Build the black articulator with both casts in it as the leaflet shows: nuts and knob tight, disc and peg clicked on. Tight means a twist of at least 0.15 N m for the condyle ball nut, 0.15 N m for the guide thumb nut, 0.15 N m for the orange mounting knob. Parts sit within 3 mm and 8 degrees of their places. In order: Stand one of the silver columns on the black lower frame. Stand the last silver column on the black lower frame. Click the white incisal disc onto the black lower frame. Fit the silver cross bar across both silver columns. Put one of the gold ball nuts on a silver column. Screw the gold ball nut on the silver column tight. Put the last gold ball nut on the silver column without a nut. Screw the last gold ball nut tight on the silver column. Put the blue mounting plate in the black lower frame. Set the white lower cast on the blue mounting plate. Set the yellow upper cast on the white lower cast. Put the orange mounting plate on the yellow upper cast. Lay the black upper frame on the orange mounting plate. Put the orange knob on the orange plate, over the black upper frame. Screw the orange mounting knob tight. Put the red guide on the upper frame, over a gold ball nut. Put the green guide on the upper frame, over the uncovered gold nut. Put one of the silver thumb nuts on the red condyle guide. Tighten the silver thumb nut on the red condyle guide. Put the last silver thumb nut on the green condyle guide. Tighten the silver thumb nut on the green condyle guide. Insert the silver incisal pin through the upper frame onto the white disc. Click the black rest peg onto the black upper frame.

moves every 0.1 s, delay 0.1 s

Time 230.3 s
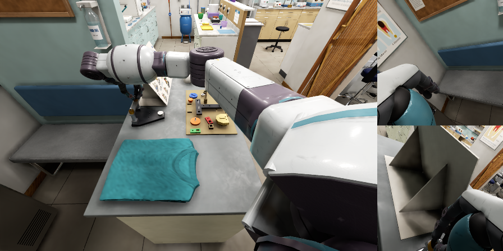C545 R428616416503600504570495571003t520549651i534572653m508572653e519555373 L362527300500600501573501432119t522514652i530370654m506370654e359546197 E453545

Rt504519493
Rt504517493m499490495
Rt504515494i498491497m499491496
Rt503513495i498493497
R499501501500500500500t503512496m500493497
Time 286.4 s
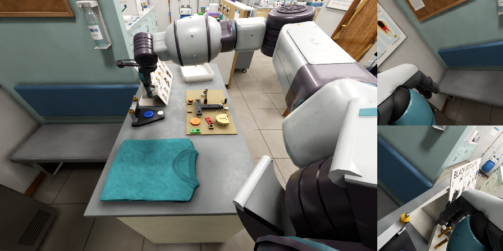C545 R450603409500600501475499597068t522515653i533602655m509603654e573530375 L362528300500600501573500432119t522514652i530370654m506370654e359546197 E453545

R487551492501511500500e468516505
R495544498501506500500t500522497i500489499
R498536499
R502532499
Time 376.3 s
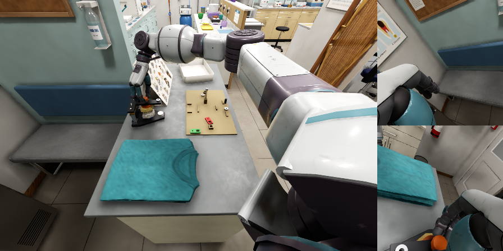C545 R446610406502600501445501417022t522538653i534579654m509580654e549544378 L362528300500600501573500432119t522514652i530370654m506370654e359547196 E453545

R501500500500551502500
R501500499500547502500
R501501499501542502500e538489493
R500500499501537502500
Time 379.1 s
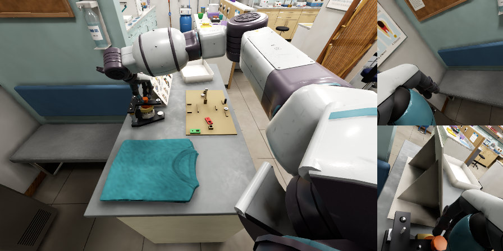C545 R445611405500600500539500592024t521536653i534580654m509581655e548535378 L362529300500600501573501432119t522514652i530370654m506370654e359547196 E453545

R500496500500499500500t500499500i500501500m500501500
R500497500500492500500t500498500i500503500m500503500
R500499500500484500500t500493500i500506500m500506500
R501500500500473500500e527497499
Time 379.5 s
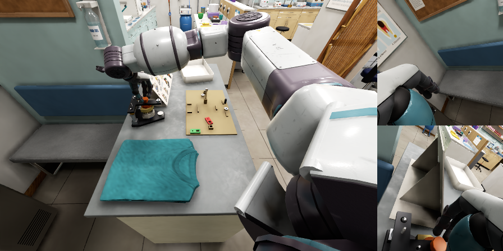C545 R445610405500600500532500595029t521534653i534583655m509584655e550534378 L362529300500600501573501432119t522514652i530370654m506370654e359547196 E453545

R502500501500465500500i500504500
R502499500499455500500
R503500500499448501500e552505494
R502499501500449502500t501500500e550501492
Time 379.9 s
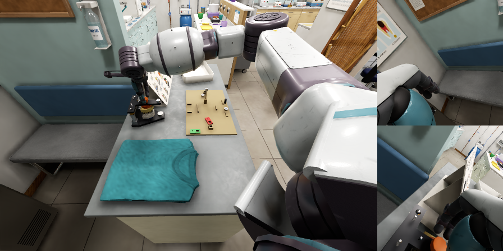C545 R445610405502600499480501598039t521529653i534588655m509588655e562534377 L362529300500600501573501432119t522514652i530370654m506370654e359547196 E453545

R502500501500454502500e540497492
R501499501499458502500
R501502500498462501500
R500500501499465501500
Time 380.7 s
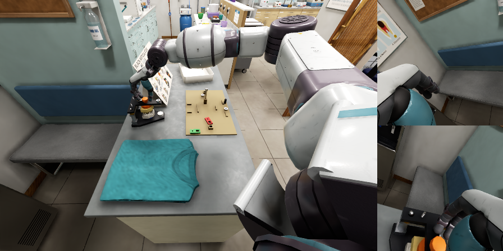C545 R446610405501600501403501526039t521528653i534588655m509588655e581535374 L362529300500600501573501432119t522514652i530370654m506370654e359547196 E453545

R500498501499468501500
R500500501498466500500e484519504
R500501501498463500500
R499501501499461500500
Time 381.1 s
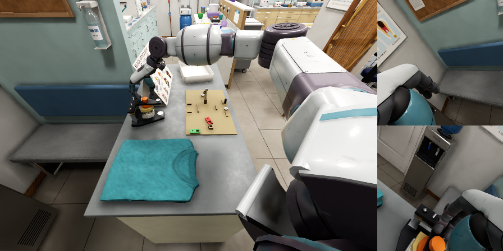C545 R446609406500600500402500480039t521529653i534588655m509588655e577540375 L362528300500600501573501432119t522514652i530370654m506370654e359547196 E453545

R499501501499457499500e458509507
R499501500499451499500
R498500500499446499500e437505505
R498500500499443499500
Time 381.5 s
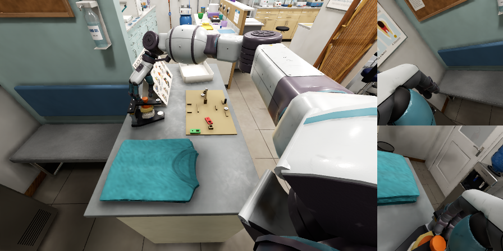C545 R446609406499600500433500426039t521529653i534588655m509588655e562545377 L362528300500600501573501432119t522514652i530370654m506370654e359547196 E453545

R498499500499447498500e433499499
R498501499500457498500
R498499499500472498500
R500499499
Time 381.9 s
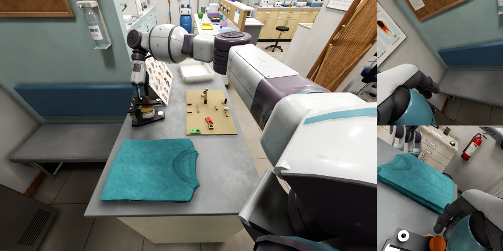C546 R446609406498600499493499400039t521529653i534588655m509588655e540546377 L362529300500600501573500432119t522514652i530370654m506370654e359547196 E453545

hold
hold
hold
hold
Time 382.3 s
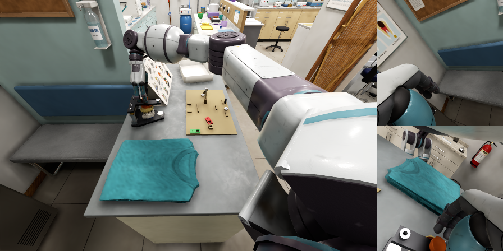C545 R446609406500600499499499400039t522529653i534588655m509588655e535546377 L362528300500600501573501432119t522514652i530370654m506370654e359547196 E453545

hold
R500503500501499499500
R500505500t500501500i500498500m500498500
R500505500501500500500t500504500i500495500m500495500
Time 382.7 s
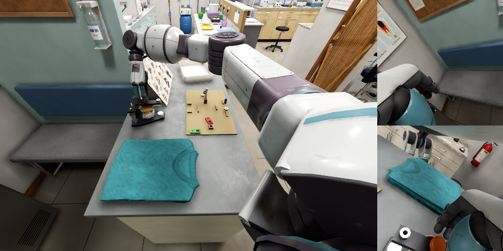C545 R446610406501600500499500400039t521529653i534588655m509588655e535546377 L362528300500600501573501432119t522514652i530370654m506370654e359547196 E453545

Rm500495500
Rt500503500i500495500m500495500
Rt500503500i500495500m500495500
Ri500495500m500494500
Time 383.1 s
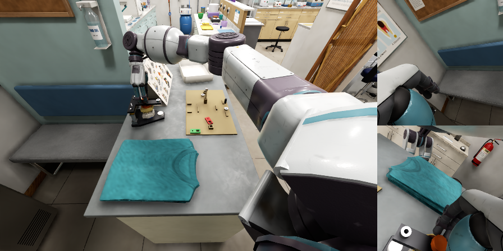C545 R446611406500600501499501400029t522532653i534582655m509582655e535546377 L362528300500600501573501432119t522514652i530370654m506370654e359547196 E453545

Rt500503501i499500500m500500499
Rt500503500i500501500
Ri500497500m500496499
Rt500508497i499492498m500492498
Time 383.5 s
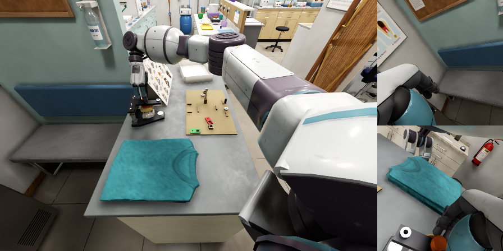C545 R446611406500600501499501400026t522535653i534581655m509582654e535546377 L362528300500600501573501432119t522514652i530370654m506370654e359547196 E453545

Rt501511497i499491498m500490498
Rt501513496m500492497
R500500500500502500500
R501500500500511500500
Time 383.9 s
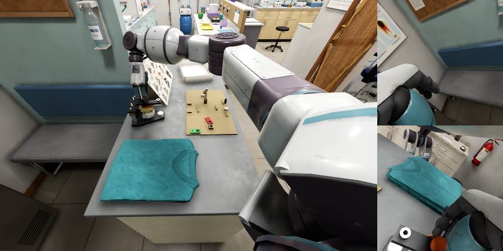C545 R446611406500600500499500400022t522536653i534578655m509579654e535546377 L362528300500600501573501432119t522514652i530370654m506370654e359547196 E453545

R501500501500523500500e524498502
R502500501500537501500t501514497i499493498m499492497
R502500501501549501500t502515496i498492498m499491497e557497502
R502500500501555501500t502516496
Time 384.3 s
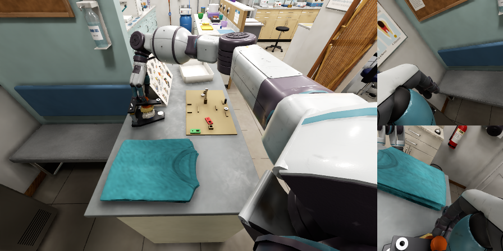C545 R446611406501600501462501407022t522536653i534578655m509579654e543546378 L362529300500600501573501432119t522514652i530370654m506370654e359547196 E453545

R502500500500556502500e564494497
R501500500500551503500i499491497
R501500500501547503500
R501500500501542502500e539489493
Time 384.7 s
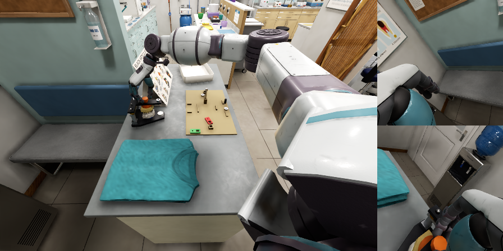C545 R446611406502600500410502457022t522536653i534578655m508579654e567544377 L362529300500600501573501432119t522514652i530370654m506370654e359547196 E453545

R501500499500538502500
R501500499500534502500
R500500500501533502500
R500500500501533501500
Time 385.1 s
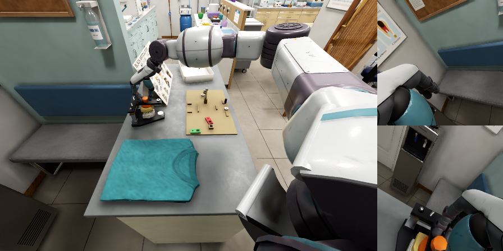C545 R446611406501600500400501508022t522536653i534578654m508578654e579540374 L362528300500600501573501432119t522514652i530370654m506370654e359547196 E453545

R500500499501532501500
R500500499501532500500
R500500499501533500500
R500500499501536500500
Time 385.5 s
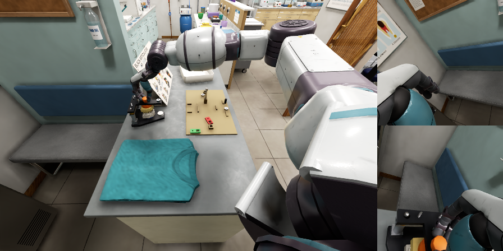C545 R446611405501600499414501550022t522536653i534578654m508578654e582538374 L362528300500600501573500432119t522514652i530370654m506370654e359547196 E453545

R500500500501538501500e483498504
R499500500501542500500
R499500499501548500500e462496507
R498500499501553499500
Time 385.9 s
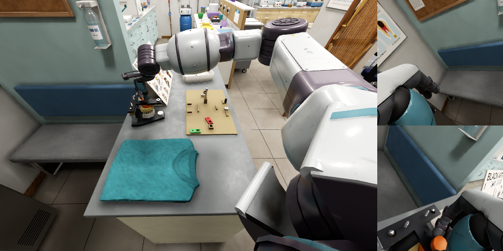C545 R446610405500600499453501588022t522536653i534578654m508578654e576537375 L362528300500600501573501432119t522514652i530370654m506370654e359546197 E453545

R498500500501555499500e443497507
R498501500501550499500
R498500499501540498500
R499500500501526498500
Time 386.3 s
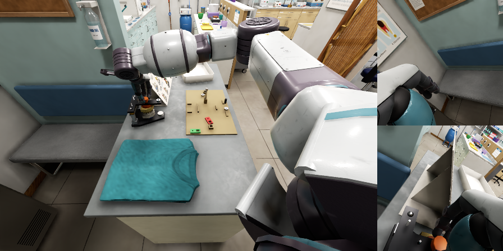C545 R446611405499600500522501597022t522536653i534578654m508578654e558537378 L362528300500600501573500432119t522514652i530370654m506370654e359547197 E453545

R499500500501512498500e482498500
R500500500
hold
hold
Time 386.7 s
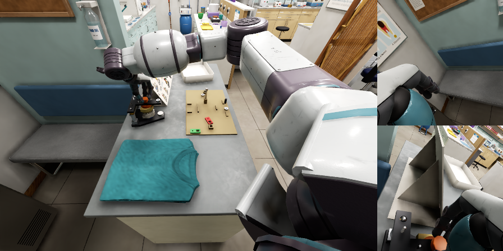C545 R446611405500600500538500593022t522536653i534578654m508578654e549537378 L362528300500600501573501432119t522514652i530370654m506370654e359547196 E453545

hold
Rt502510497i498494498m500493497
hold
R500501501
hold
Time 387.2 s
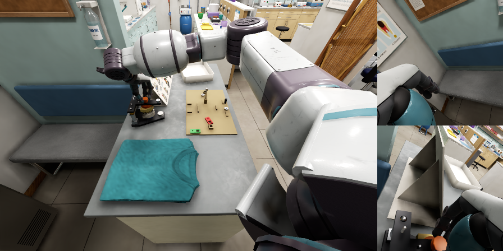C545 R446611405501600500538499593022t522535653i533578654m509578654e549537378 L362528300500600501573501432119t522514652i530370654m506370654e359547196 E453545

hold
R500500500t501509498i500496499m500495498
R500499500t500503500i500499500m500498500
R500498500t500499500i500501500m500501500
R499497499500501501500
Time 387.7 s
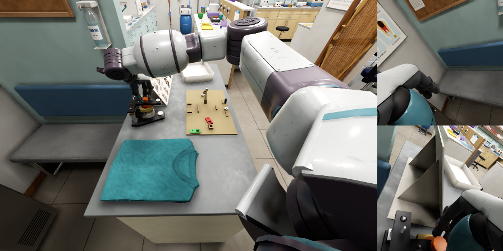C545 R446611405501600500538499593024t522534653i534578655m509578655e549537378 L362528300500600501573501432119t522514652i530370654m506370654e359547196 E453545

R499496499t500499500i500501500
R499496499500499500500m500501500
R500497499500492500500t500497500i500503500m500503500
R500499499500484500500t500494500i500507500m500508499
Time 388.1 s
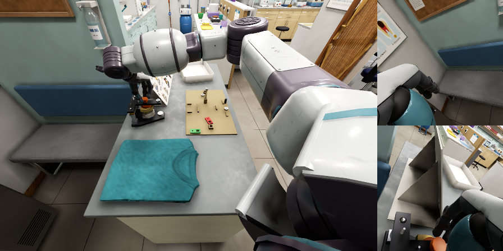C545 R445609405500600500537500593027t522533653i534580655m509581655e549537378 L362528300500600501573501432119t522514652i530370654m506370654e359547196 E453545

R501500500500473500500t500495500i500507500m500509499e528497499
R501500500500464500500t500498500m500505500
R502499501500454500500
R502499500499447501500e554502493
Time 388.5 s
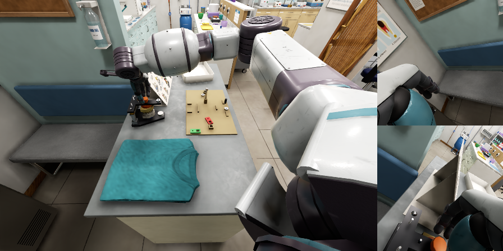C545 R445609405501600500497500600039t521528653i534587655m509589654e559536377 L362528300500600501573500432119t522514652i530370654m506370654e359547196 E453545

R503499501499448501500m500499500e548499492
R502499501500452502500e539496492
R501500501500457502500
R500499501499461502500
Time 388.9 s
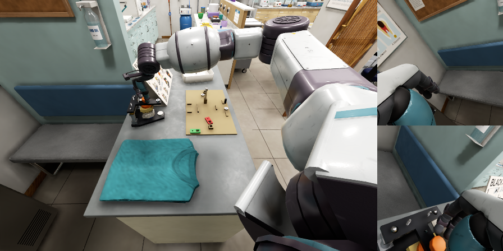C545 R446609405501600501433500574039t522528653i534587655m509588654e576536375 L362528300500600501573501432119t522514652i530370654m506370654e359547196 E453545

R500500501499465501500
R501500501499467501500e504500499
R501500502499468501500
R500499502499468501500
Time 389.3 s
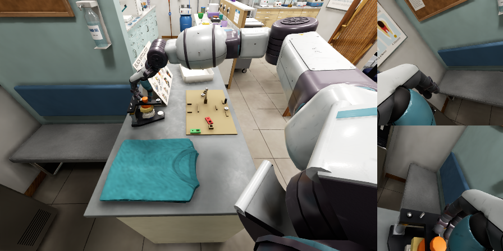C545 R446609405501600501406500534039t522528653i534587655m509588654e582536373 L362528300500600501573501432119t522514652i530370654m506370654e359546196 E453545

R500499501499467500500e489505503
R500500501499466500500
R499500501499464500500
R499502501499462500500e473510506
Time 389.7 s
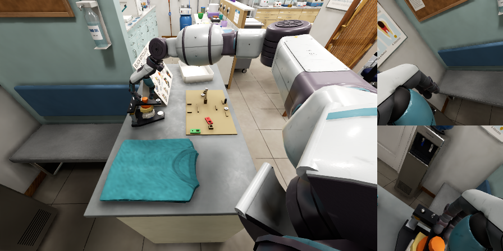C545 R446609405500600501401500488039t522528653i534587655m509588654e578538374 L362528300500600501573501432119t522514652i530370654m506370654e359547196 E453545

R499500501499460499500
R499499501499455499500
R499500500499449499500e444508506
R498501500499445499500
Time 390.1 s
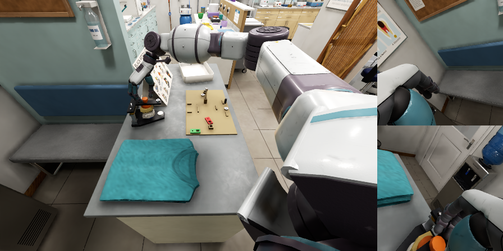C545 R446609406499600501424500434039t522528653i534587655m509588654e566542377 L362528300500600501573501432119t522514652i530370654m506370654e359547196 E453545

R497500500499444498500e430501501
R498501499500451497500
R498498500500463498500
R499498500500479498500
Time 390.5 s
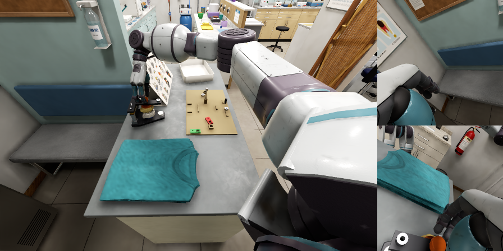C546 R446609406498600500486500401039t522528653i534587655m509588654e543544377 L362528300500600501573500432119t522514652i530370654m506370654e359547196 E453545

hold
R501500500
hold
hold
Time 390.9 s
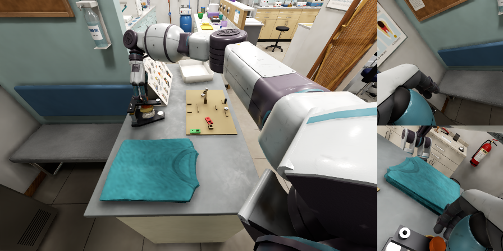C545 R446609406499600500498500400039t522528653i534587655m509588654e535544377 L362528300500600501573501432119t522514652i530370654m506370654e359547196 E453545

R500502500
R500503500
R500504500500499499500
R500503501
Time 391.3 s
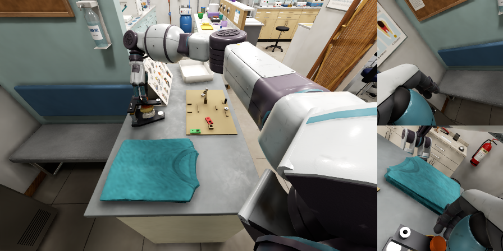C545 R446610406500600500498500400039t522528653i534587655m509588654e536544377 L362528300500600501573501432119t522514652i530370654m506370654e359547196 E453545

hold
R500501500
Ri500498500m500499500
Rt500504500i500495500m500496500
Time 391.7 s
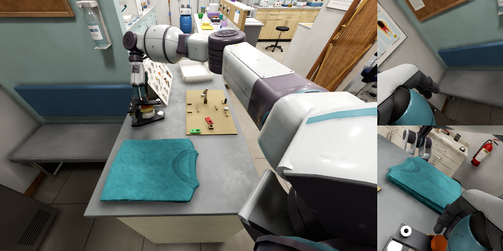C545 R446610406501600500499500400039t522528653i534587655m509588654e535545377 L362528300500600501573501432119t522514652i530370654m506370654e359547196 E453545

Ri500495500
Ri500495500m501496500
Rt500503500i500495500m501496500
Ri500495500m500496500
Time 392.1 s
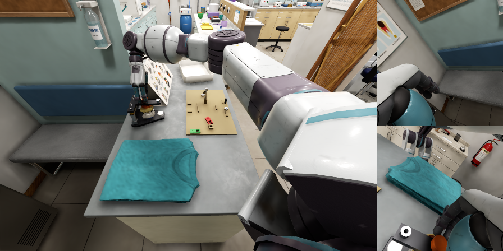C545 R446610406501600500499500400030t522532653i534582655m509583654e535545377 L362528300500600501573501432119t522514652i530370654m506370654e359547196 E453545

Rt500503500i500500499m500495500
Rt500503500i500501499m500495500
Rt499500500m500501500
Rt500505499i499495500m499497499
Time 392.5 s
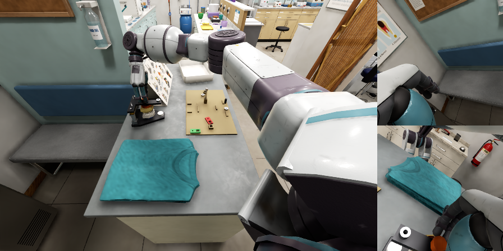C545 R446610406500600500499500400026t522534653i534581654m509580655e535545377 L362528300500600501573501432119t522514652i530370654m506370654e359547196 E453545

Rt501510497i499492499m499494497
Rt501509498i499493499
R500500501501502500500t501510497i499494498
R500500501501511500500e512497501
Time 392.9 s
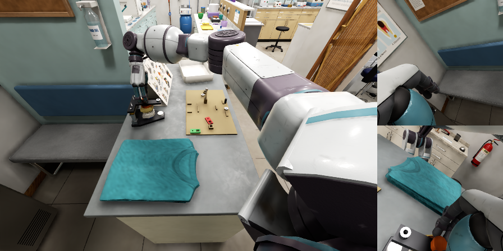C545 R446610406501600500499500400023t522536653i534579655m509579654e535545377 L362528300500600501573501432119t522514652i530370654m506370654e359547196 E453545

R501500501500523500500t501512497i499493498m500494498
R502500501500538501500t501514497i499492498m500493498e543498503
R502501500500549501500t501516496i499491498m500492497
R502500500501555502500e565495500
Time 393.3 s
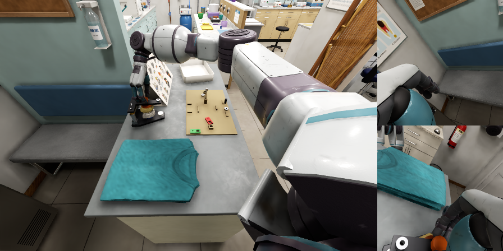C545 R446611406502600501462501408022t521536652i534578654m509579654e543545378 L362529300500600501573500432119t522514652i530370654m506370654e359547196 E453545

R502501500500556502500m500491497
R502500500500551502500i498491497
R501500500500545502500e547490493
R500500500501541502500
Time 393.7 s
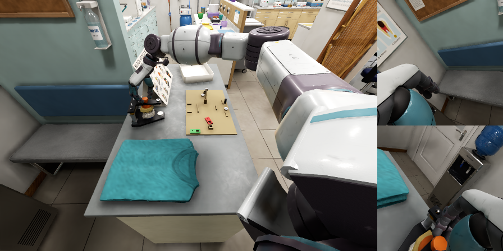C545 R446611406502600500410502457022t521536653i534578654m509579654e566542377 L362529300500600501573501432119t522514652i530370654m506370654e359547196 E453545

R500500500501537502500
R501500499501534502500
R501500499501532502500e517486495
R500500500501532502500
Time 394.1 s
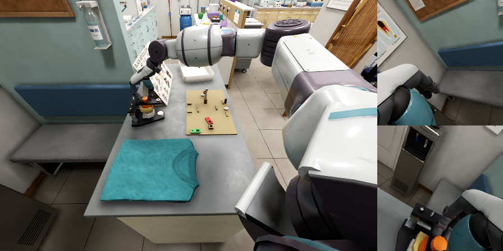C545 R446611405501600500400501507022t521536653i534578654m509579654e578538374 L362528300500600501573501432119t522514652i530370654m506370654e359547196 E453545

R500501500501531501500
R500501499500531500500t503516496
R500501499500532500500
R499500500501535500500
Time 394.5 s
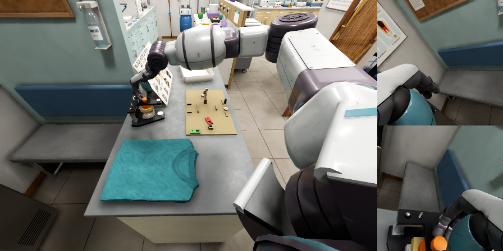C545 R446611405501600499413501548022t521536653i534578654m509579654e580534374 L362529300500600501573500432119t522514652i530370654m506370654e359547196 E453545

R499500500501537500500
R499501500501540500500
R499501499501546500500
R498501499501551500500e456495507
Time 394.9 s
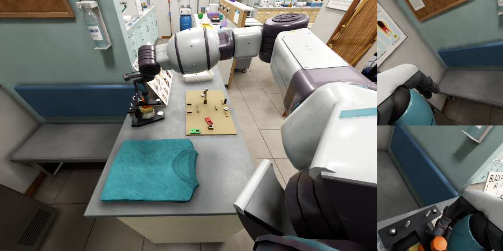C545 R446611405500600499450501586022t521536653i534578654m509579654e575535375 L362529300500600501573501432119t522514652i530370654m506370654e359547196 E453545

R498501500501554499500
R498501500501552498500e443496505
R499501499500543498500
R499501499500531498500
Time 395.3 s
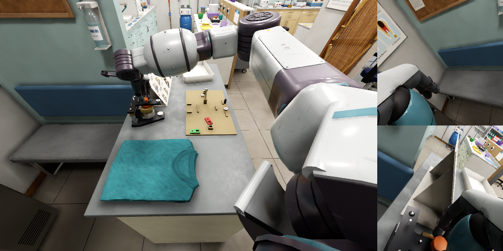C545 R446612406499600500519500598022t521536653i534578654m509579654e557534377 L362529300500600501573500432119t522514652i530370654m506370654e359547196 E453545

R499501500500516498500
hold
R500501499
R500501499500500499500
